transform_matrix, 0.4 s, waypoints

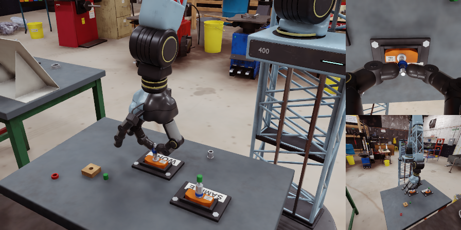R 606 -125 911, -1 -7 -100, 16 -99 6, 9, tips 0 -18 158, 30 100 173, 0 14 160, -30 106 171. Camera 1070 360 1353, -66 -60 -46, -66 75 -2
matrix: 0.987 0.160 -0.011 0.606 0.159 -0.985 -0.065 -0.125 -0.021 0.063 -0.998 0.911; gripper: 0.009; thumb: 0.000 -0.018 0.158; index: 0.030 0.100 0.173; middle: 0.000 0.014 0.160; ring: -0.030 0.106 0.171

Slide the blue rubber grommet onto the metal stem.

matrix: 0.987 0.160 -0.011 0.606 0.159 -0.985 -0.066 -0.125 -0.021 0.063 -0.998 0.891; gripper: 0.000; thumb: 0.000 -0.016 0.156; middle: 0.000 0.010 0.157; ring: -0.030 0.111 0.168
